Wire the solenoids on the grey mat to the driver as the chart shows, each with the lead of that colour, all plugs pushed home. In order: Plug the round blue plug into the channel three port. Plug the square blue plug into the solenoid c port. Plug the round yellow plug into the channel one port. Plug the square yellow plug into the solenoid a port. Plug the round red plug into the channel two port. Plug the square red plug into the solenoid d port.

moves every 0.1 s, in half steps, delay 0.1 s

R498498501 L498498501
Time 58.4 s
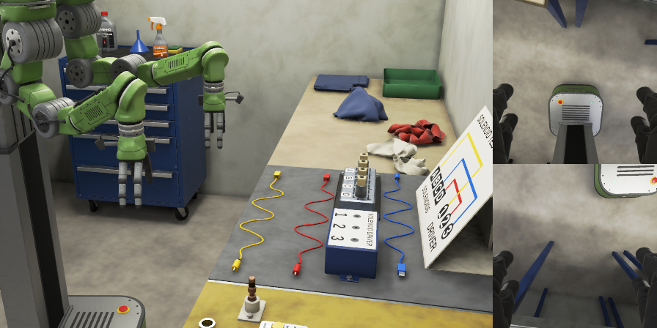C521 R430640571500600500502500600126t518426647i518574647m482574647r482426647e371605613 L474640672500600500498500400126t518574647i518426647m482426647r482574647e404593701

hold
hold
L497500503
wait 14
R499498503 Lt500499500i500501500m500501500r500499500
R505498502t500506500i500494500m500494500r500506500 L500502504501502493500t500494500i500506500m500506500r500494500
R514498502t500512500i500489500m500489500r500511500 L504506509504504485500t500488500i500512500m500512500r500488500
R529500502t500511500i500489500m500489500r500511500 L508512516509506476500t500489500i500511500m500511500r500489500
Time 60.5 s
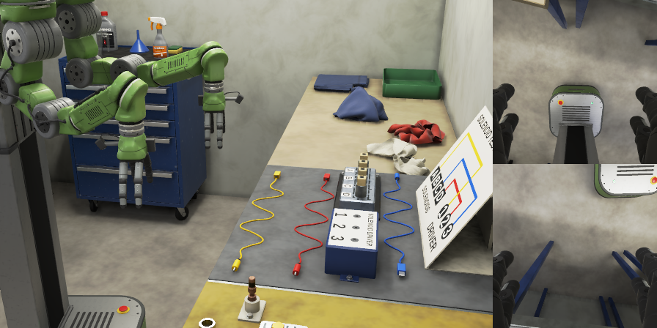C521 R431640571500600500502500600124t518430647i518570647m482570647r482430647e372605612 L474641672503600501497501400123t518570647i518430647m482430647r482570647e402595702

R540498501497498499500t500509499i500490499m500490499r500510499 L513516523513508466500t500491500i500511500m500511500r500489500
R547498501492490502500t500506500i500489500m500489500r500511500 L519522527514508454500t500494500i500511500m500511500r500489500
R547496501485482505500t500505500i500489500m500489500r500511500 L524526529515508447500t500495500i500511500m500511500r500489500
R540498501477472508500t500505500i500488500m500488500r500512500 L527526529513508443500t500495500i500511500m500511500r500489500
R532498503471464509500t500507500i500489498m500489498r500511498 L530524526513508441500t500493500i500511497m500511497r500489497
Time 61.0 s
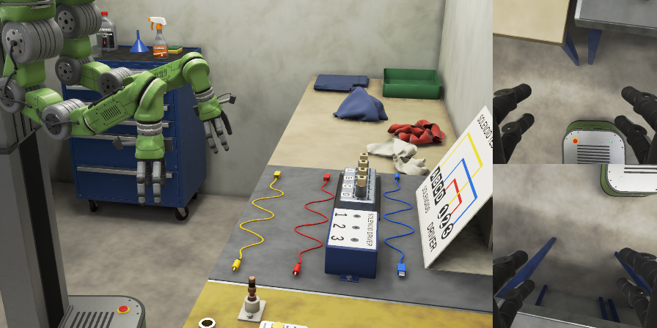C521 R442640571497600492493507599092t518444647i518552647m482552647r482448647e381605610 L481646679540591511493515401092t518556647i518448647m482448647r482552647e387609707

R527498501465460510500t500508500i500489493m500489493r500511493 L531524525510506440500t500492500i500511493m500511493r500489493
R526498499460456509500t500508500i500488487m500488487r500512487 L532524523510506440500t500492500i500512487m500512487r500488487
R528500498459456506500t500509497i500488486m500488486r500512486 L532522523510508440500t500491497i500512487m500512487r500488487
R531500497458456504500t500509494i500489491m500489491r500511491 L534518522510512440500t500491493i500511491m500511491r500489491
R535500495456458500500t500509490i500489496m500489496r500511496 L535516523509516443500t500491490i500510496m500510496r500490496
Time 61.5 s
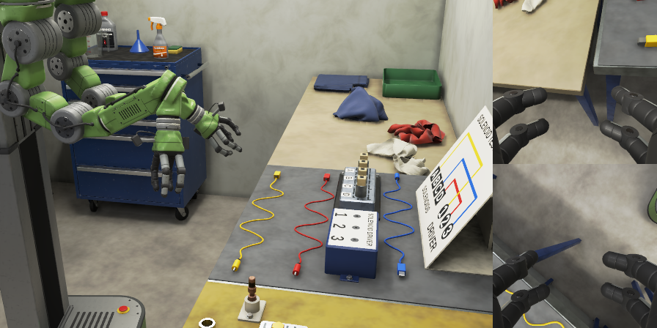C521 R451640569499591458455537581059t518457645i518532633m482532633r482468633e382611615 L491651685581557515498528404059t518543645i518468633m482468633r482532633e372623714

R537500494455458499500t500511487i500490499m500490499r500510499 L534514526511520447500t500489487i500509499m500509499r500491499
R538502491454458497500t500511490i500494499m500494499r500506499 L531510530515524451500t500490490i500506499m500506499r500494499
R540502491454460495500t500508495i500496500m500496500r500504500 L528504531517530457500t500492495i500505500m500505500r500495500
R540502491453460493500t500507498i500498500m500498500r500502500 L522502534517534466500t500494499i500503500m500503500r500497500
R541502488452460491500t500507499 L518500538519536474500t500495500
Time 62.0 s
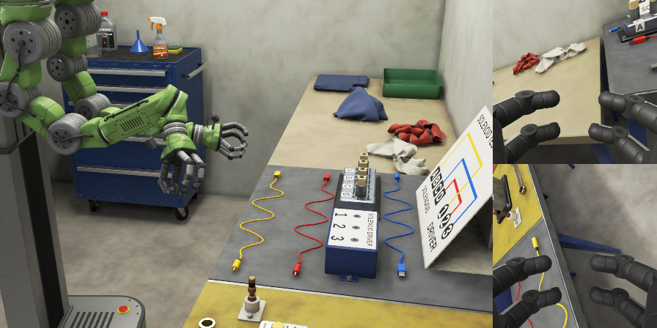C521 R463640566525563426431565532031t518473631i518521631m482521631r482479631e374621619 L501652692599514495490543410032t518527631i518479631m482479631r482521631e366631718

R542502487454460490500t500504498i500497498m500497498r500504498 L512494541521536484500t500495500
R542502487454460490500t500509496i500486493m500486493r500514493 L508488542521536493500t500496499i500502499m500502499r500498499
R540502486454460490500t500502500i500500501m500500501r500500501 L504480547522538499500t500493497i500508496m500508496r500492496
R538502487454460490500t500505499i500494498m500494498r500506498 L500480548523538507500t500499499i500501499m500501499r500499499
R537500490453460493500t500498502i500507503m500507503r500493503 L496478553525538515500t500499501i500498501m500498501r500502501
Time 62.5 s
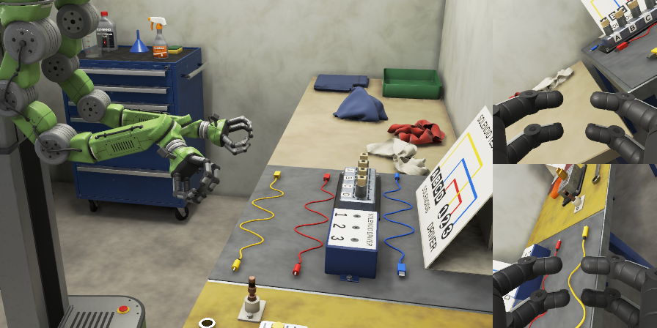C521 R475639562554530421434573483017t518481629i518514629m482514629r482486629e364628620 L503650702594511468468558426019t518519629i518484629m482484629r482516629e370622720

R533500491454458497500 L493476556526536523500
R530500493455456499500 L489476562527532529500t500500501
R526500495457456502500t500499501r500497501 L486472566528530536500
R522498496459456506500 L484468571530526541500
R517496499460454509500 L482466575530522546500i500499500m500499500
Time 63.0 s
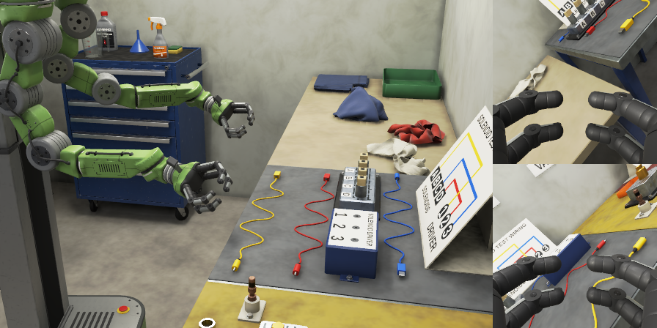C521 R485638562582501442451555432024t518480630i518520630m482520630r482481630e360632620 L500645718574543448434560454023t518520631i518481630m482481630r482519630e382609726

R512496501463454515500 L479464578531516548500e565448536
R507494506465454519500e505492497 L479464583533510548500e568450537
R504490509467454520500 L479464589533504548500
R501494511469452523500 L481466592533500544500
R498488514471452527500 L485466586532498536500
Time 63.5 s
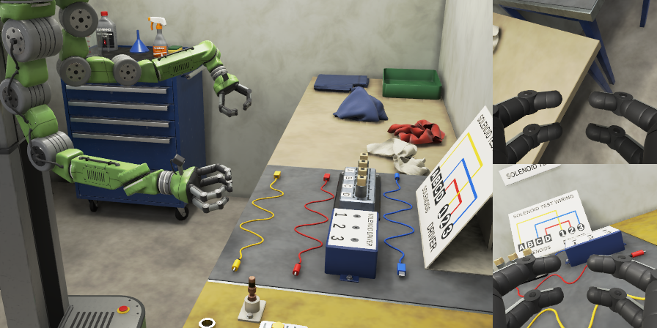C521 R489637565598502481481523405024t518480631i518520630m482520630r482480630e363631618 L493638742542581460409534475024t518520631i518480630m482480630r482519630e398594736

R492490517472454530500 L488472574527494529500
R491490519473454532500 L494480553520494519500
R491488519473454532500 L498488534513496509500
R491486519473454532500 L500494515508498503500
R490488520472454535500
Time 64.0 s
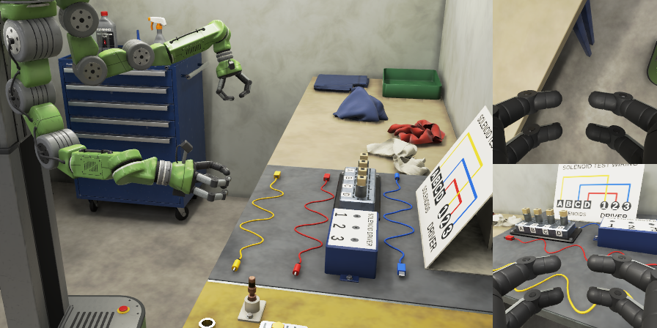C521 R487636572594529519520497402024t518480631i518520630m482520630r482480630e372625610 L490633759526594478405521476024t518520631i518480630m482480630r482519630e405587739

R490488520472456535500
R491486519471456533500
R494486520469456532500
R497486521466456531500
R499488518465458529500
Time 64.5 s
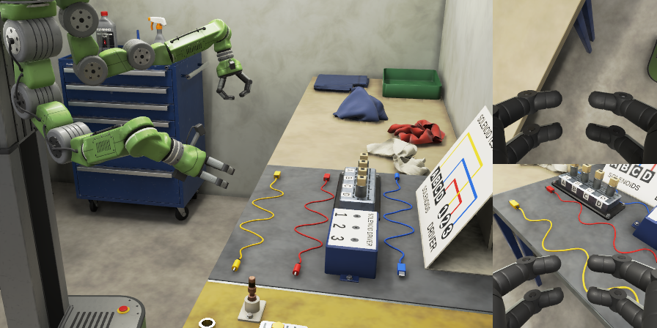C521 R485634578568563538559484421024t518480631i518520630m482520630r482480630e386616599 L490633758526594479405521476024t518520631i518480630m482480630r482519630e405587739

R501490517462460528500
R503492516462460527500
R505492515460460523500
R506492513462466518500
R504492509467472515500
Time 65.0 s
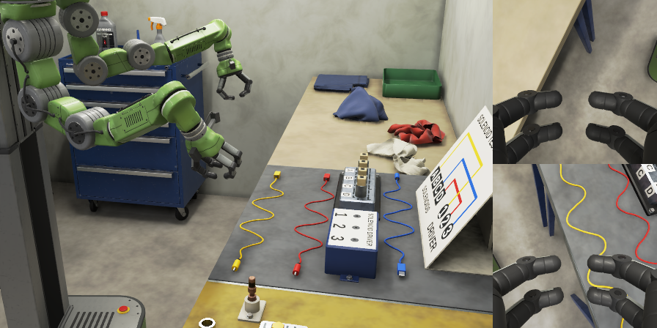C521 R485633582535589529588479458024t518480631i518520630m482520630r482480630e400605598 L491633758526594479405521476024t518520631i518480630m482480630r482519630e405587739

R501496506475480512500
R502496504483486506500
hold
R498498501498498501500
hold
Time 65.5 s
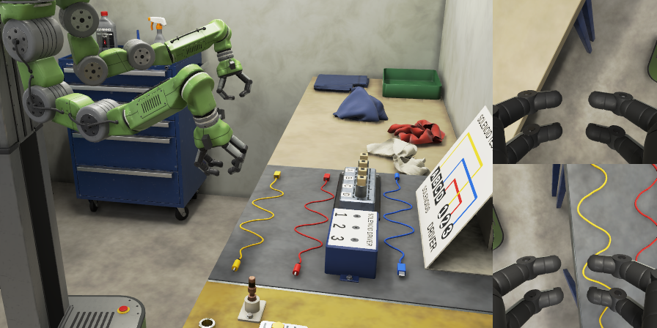C521 R486633582527594520594479471024t518480631i518520630m482520630r482480630e404603600 L491633758526594479405521476024t518520631i518480630m482480630r482519630e405587739

hold
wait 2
L496498500
R496498500
hold
hold
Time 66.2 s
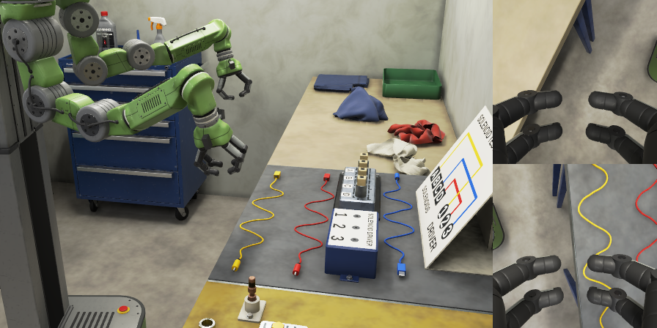C521 R486633582527594520594479471024t518480631i518520630m482520630r482480630e404603600 L490633758526594479405521476024t518520631i518480630m482480630r482519630e405587739

hold
E509505
E532520
E561538
E581550
E581550
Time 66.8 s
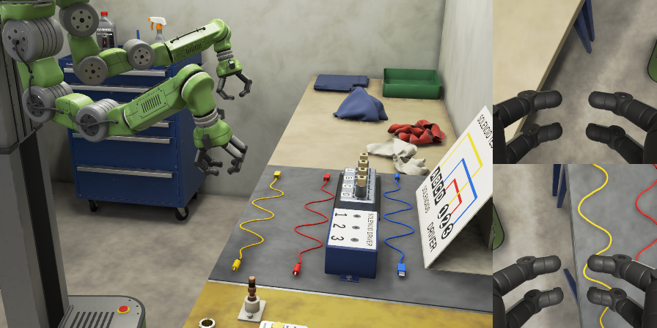C521 R486633582527594520594479471024t518480631i518520630m482520630r482480630e404603600 L490633758526594479405521476024t518520631i518480630m482480630r482519630e405587739

E558536
hold
hold
hold
hold
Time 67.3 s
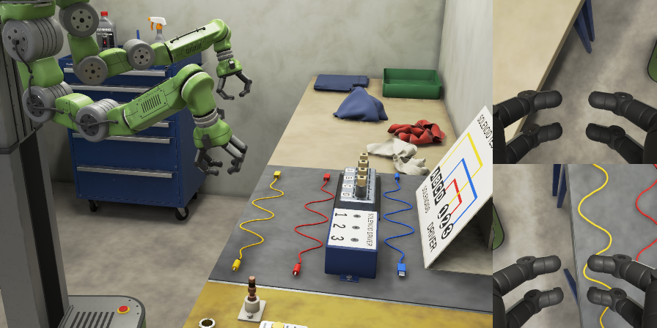C521 R486633582527594520594479471024t518480631i518520630m482520630r482480630e404603600 L490633758526594479405521476024t518520631i518480630m482480630r482519630e405587739

hold
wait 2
B502499500
B507497498
B513493497
L502500498 B519490496
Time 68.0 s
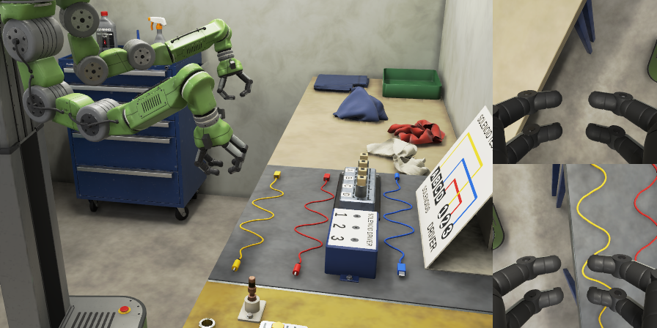C521 R487632581527594520593479471024t518480631i518520630m482520630r482480630e406603598 L493633757527594478405521476024t518520631i518480630m482480630r482519630e408587737

B525487495
B530485493
B535482492
B539480491
B543478490
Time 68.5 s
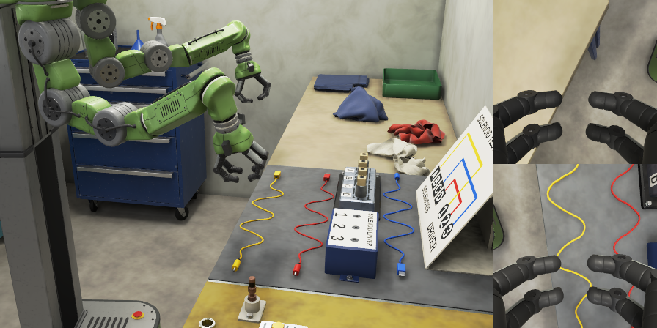C521 R502633568528594519593479468024t518480631i518520630m482520630r482480630e421603588 L512633744526594478405521479024t518520631i518480630m482480630r482519630e426587727

B547476490
B550474489
B552473488
B554472488
B556471488
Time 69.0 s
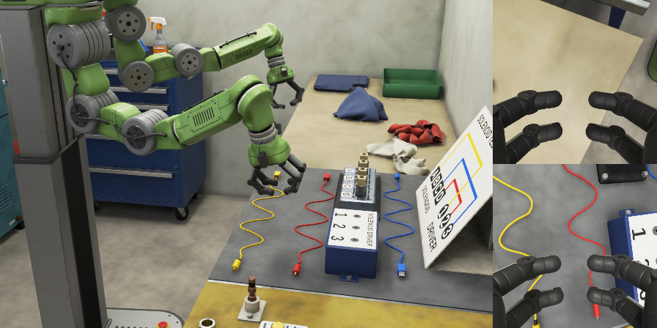C521 R524633546528594518591479465024t518480631i518520630m482520630r482480630e444603569 L541633721525594477404521483024t518520631i518480630m482480630r482519630e455587708

B556471487
B556471487
B556472488
B554472488
B552473488
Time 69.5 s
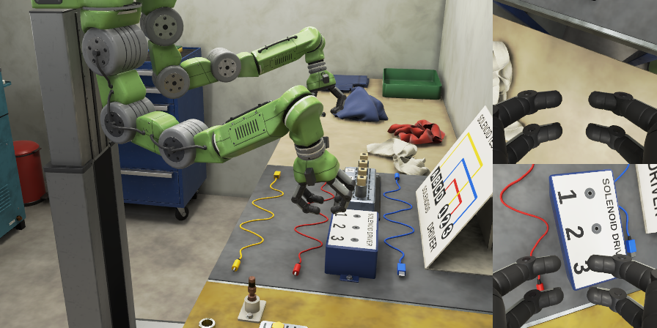C521 R548633521529594517589479460024t518480631i518520630m482520630r482480630e468603548 L573633695523594476403521487024t518520631i518480630m482480630r482519630e486587687

B549474489
B546476490
B543478490
B538481491
B534483493
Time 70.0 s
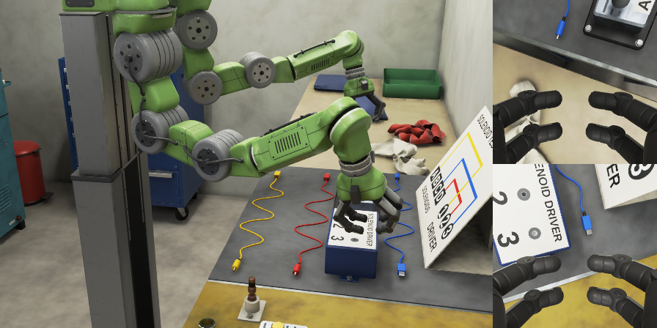C521 R565633500530594516588479457024t518480631i518520630m482520630r482480630e487603531 L598633673522594475403521491024t518520631i518480630m482480630r482519630e510587668

B529485494
B524488495
B518491496
B512494497
B506497498
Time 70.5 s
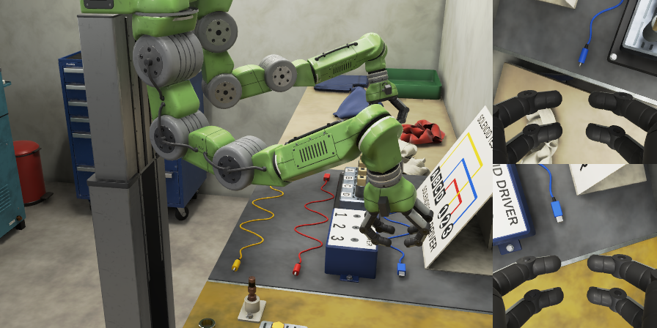C521 R574633490530594515587479455024t518480631i518520630m482520630r482480630e496603522 L609633662522594474402521493024t518520631i518480630m482480630r482519630e521587659

hold
hold
hold
hold
hold
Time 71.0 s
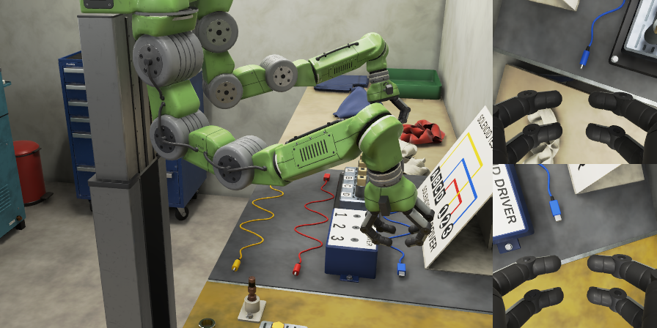C521 R574633490530594515587479455024t518480631i518520630m482520630r482480630e496603521 L609633662522594474402521493024t518520631i518480630m482480630r482519630e522587658

hold
hold
hold
R496498503 L496500499
R502504510498498502500 L498506490502504502500
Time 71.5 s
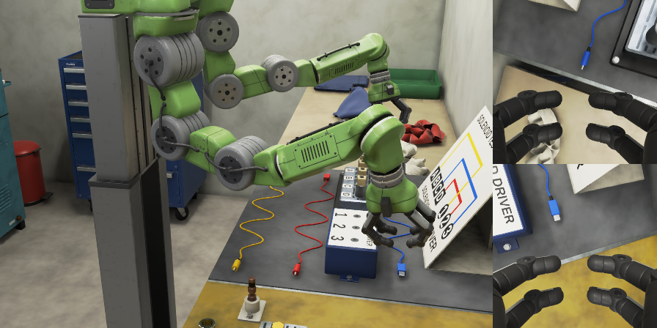C521 R574633490530594515587479455024t518480631i518520630m482520630r482480630e496603521 L609633662522594474402521493024t518520631i518480630m482480630r482519630e522587658

R510512518497494507500 L501516477506508507500
R519522531497488513500 L505534458513512512500
R528532545494482520500 L508550441518514517500
R535540560493478524500e527490511 L508566429523516520500e544518458
R537542570491478526500 L507576425525516521500
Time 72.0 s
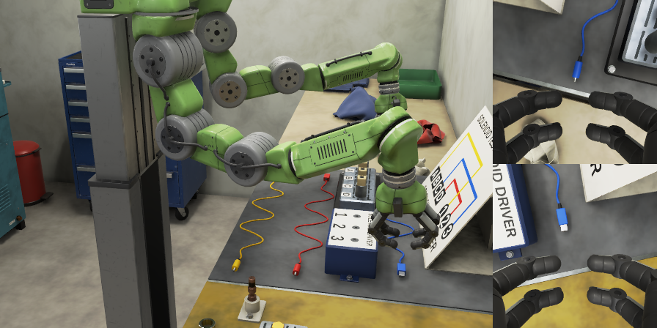C521 R580640500515598514594490468024t518480631i518520630m482520630r482480630e504601525 L611644650508599485401509506024t518520631i518480630m482480630r482519630e529588651

R534546575490482531500 L502576432522514518500
R529546572488486529500 L501564447519512512500
R519548561489490525500 L497550464514508507500
R512544549492494518500 L495530478509504504500
R507536531495496513500 L494514491504502501500
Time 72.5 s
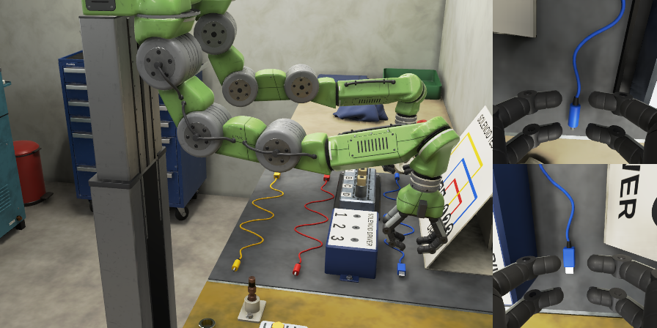C521 R586653516489599505597512479024t518480631i518520630m482520630r482480630e518597533 L611660638495600500401495515024t518520631i518480630m482480630r482519630e537591642

R501524516498498509500
R499510506
hold
hold
hold
R496498493499502496500 L498500500500500498500
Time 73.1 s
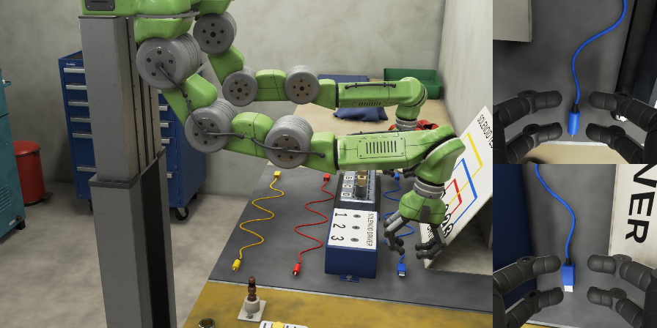C521 R587657519485599504597516480024t518480631i518520630m482520630r482480630e521596534 L611661637495600501401495516024t518520631i518480630m482480630r482519630e537591642

R495498487497502495500t500498500i500503500m500503500r500498500 L498504502499498494500
R492498481496502493500t500492500i500508500m500508500r500492500 L496510503498496492500
R493498475498502488500t500488501i500513502m500513502r500487502 L496514503499496494500
R492498471497502486500t500486506i500515508m500515508r500484508 L496520503499498496500
R492498471498502488500t500490507 L498524500
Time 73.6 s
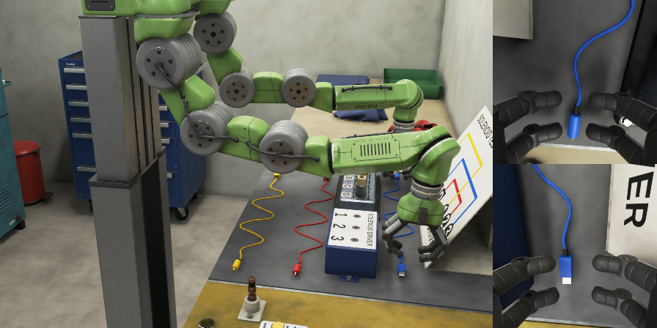C521 R586656513493600501597507477048t518468633i518532633m482532633r482468634e516601533 L611664638500600500401500513024t518520631i518480630m482480630r482519630e534595643

R493498475498502490500t500495505i500506505m500506505 L498522500
R495498478498502490500 L498514500t500497500i500503500m500503500r500497500
R495504487 L498506500t500495500i500505500m500505500r500495500
R497508495
R500510500 Lt500496500i500505500m500505500r500495500
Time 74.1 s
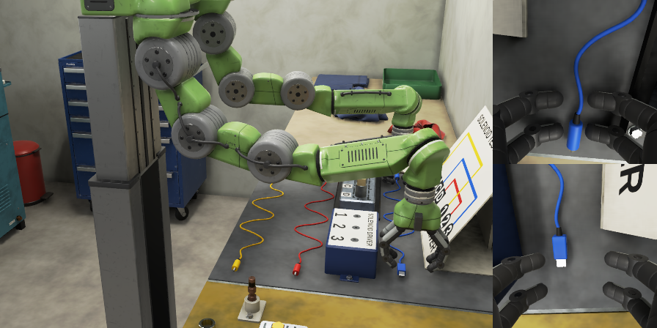C521 R585657508500600500597500476059t518463638i518538638m482538638r482462638e513604531 L611667638500600500401500513018t518517630i518483630m482483630r482517630e535596643

R500510500498500498500t500499500 Li500505500m500505500r500495500
R498512502 Lt500497500i500505500
R498512502 Lt500497500i500505500m500500501r500500501
R498516500 Lt500496500i500505500m500499500r500501500
R498520500 Lt500496500i500505500
